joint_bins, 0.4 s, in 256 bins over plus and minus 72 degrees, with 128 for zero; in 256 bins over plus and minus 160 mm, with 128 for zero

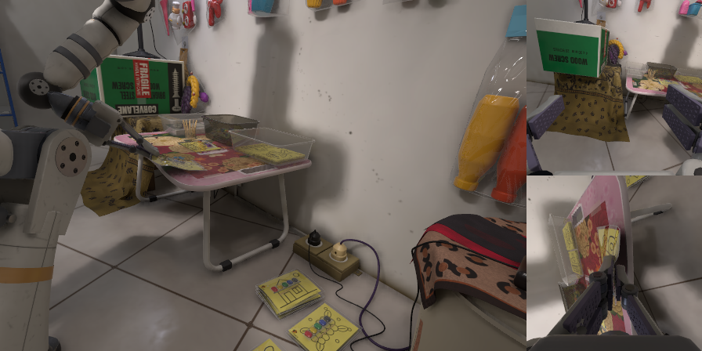R joints 130 -13 37 116 76 100 110, 342 -177 313, 40 -72 -57, -28 50 -82, 1. L joints 133 102 41 94 31 -61 37, 410 413 439, 78 -62 -7, -62 -78 11, 120. Torso joints 71. Camera -281 -478 495, 94 5 -33, 7 -100 6

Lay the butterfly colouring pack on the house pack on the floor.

152 139 139 152 136 125 126 0 128 128 128 128 128 128 128 255 128
